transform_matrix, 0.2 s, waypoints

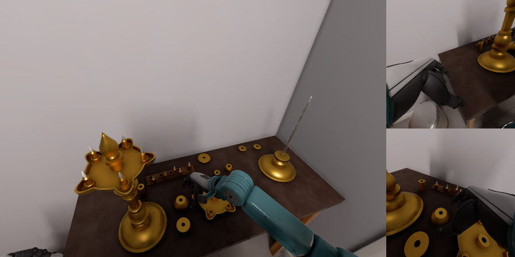R 461 -100 59, 0 50 -87, 100 1 0, 49, tips 15 3 124, 16 91 125, 6 44 75. L 363 305 82, -1 -49 -87, -100 2 0, 48, tips 15 -4 125, 15 -90 126, 6 -44 74. Base. Head -18 38. Camera 161 -27 608, 75 -24 -62, -31 -95 0
right matrix: -0.007 1.000 0.000 0.461 0.866 0.006 0.500 -0.100 0.500 0.004 -0.866 0.059; gripper: 0.049; thumb: 0.015 0.003 0.124; index: 0.016 0.091 0.125; middle: 0.006 0.044 0.075
left matrix: -0.023 -1.000 -0.007 0.363 -0.873 0.023 -0.488 0.305 0.488 -0.005 -0.873 0.082; gripper: 0.048; thumb: 0.015 -0.004 0.125; index: 0.015 -0.090 0.126; middle: 0.006 -0.044 0.074
base: 0.000 0.000 0.000
head: -0.313 0.663

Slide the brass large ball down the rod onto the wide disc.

right matrix: 0.000 1.000 0.004 0.464 0.866 -0.002 0.500 -0.091 0.500 0.004 -0.866 0.042; gripper: 0.041; thumb: 0.015 0.008 0.124; index: 0.016 0.085 0.125
left matrix: -0.023 -1.000 -0.007 0.363 -0.873 0.024 -0.487 0.304 0.488 -0.005 -0.873 0.082
